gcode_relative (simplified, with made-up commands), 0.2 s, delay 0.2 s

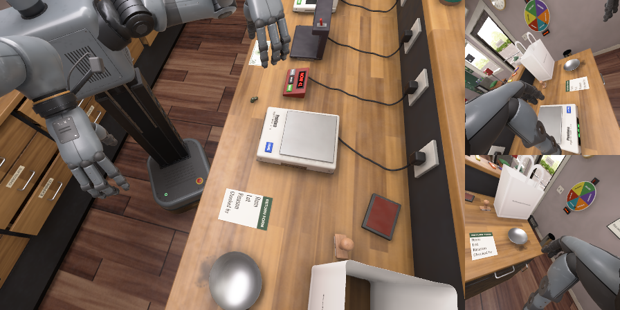R 497 89 296, 0 0 -100, 100 0 0, 96, tips 17 -13 122, 29 106 124, 6 107 125, -18 107 121. L 353 489 326, 1 -1 -100, -100 2 -1, 91, tips 17 8 123, 28 -99 125, 6 -101 125, -17 -101 121. Camera 799 300 706, -47 5 -88, 35 93 -13

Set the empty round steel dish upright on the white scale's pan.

T1 G91 G1 X0.0 Y-0.1 Z0.0
T2 G91 G1 X33.9 Y-19.8 Z-25.2 A-1.2 B-2.8 C-4.4 S57.8
T2 M100 (thumb) 0.0 -5.9 0.6
T2 M100 (index) -0.6 5.8 0.2
T2 M100 (middle) 0.0 7.5 0.0
T2 M100 (ring) 0.7 7.8 0.0
